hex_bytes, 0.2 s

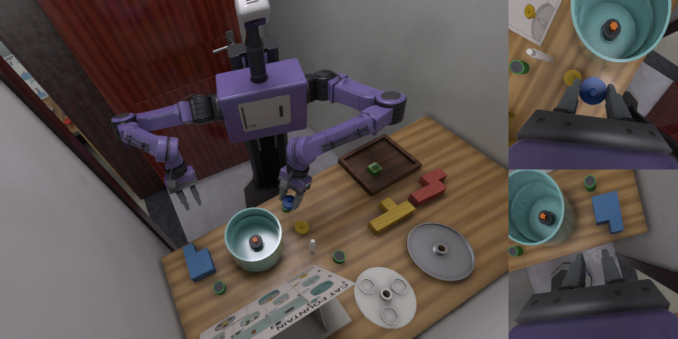R -322 800 490, 14 92 -37, -93 0 -36, 32. L 3 842 496, -24 94 -25, -73 0 68, 47. Base. Camera 983, -11 79 60, 99 14 0

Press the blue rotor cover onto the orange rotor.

800800800800800800A96A2386D83C81A8007C99B8800800800
